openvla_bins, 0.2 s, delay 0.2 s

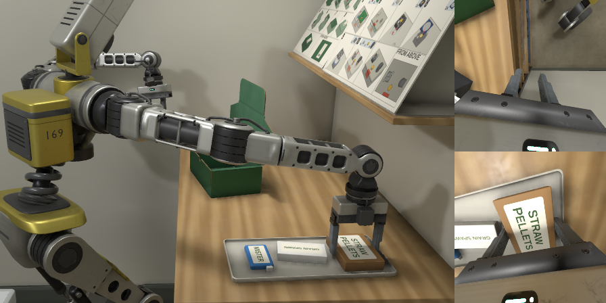R 291 219 1124, -3 95 31, 99 -1 13, 89. L -246 -115 1752, 10 98 14, -98 7 21, 35. Base. Camera 1356, 3 -95 -31

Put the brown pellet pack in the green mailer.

125 113 123 128 126 128 185 128 128 128 128 128 128 82 128 128 128
